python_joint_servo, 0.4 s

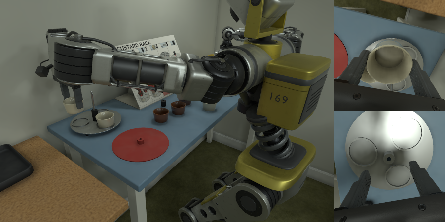R joints 85 77 -82 114 -89 94 -83, 377 -353 87, 0 0 -100, 87 49 0, 65. L joints 117 61 -116 81 -77 90 -64, 477 408 138, -1 0 -100, 99 15 -1, 66. Torso joints 349. Base. Camera -249 646 463, 65 -60 -46, -68 -73 0
right.servo_j([1.483, 1.348, -1.429, 1.988, -1.562, 1.633, -1.443])
right.gripper.move(0.065)
left.servo_j([2.033, 1.067, -2.030, 1.416, -1.345, 1.563, -1.121])
left.gripper.move(0.066)
torso.move(0.349)
base.move(0.000, 0.000, 0.000)

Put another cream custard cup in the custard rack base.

left.servo_j([1.889, 0.858, -1.998, 1.152, -1.306, 1.491, -1.183])
left.gripper.move(0.062)
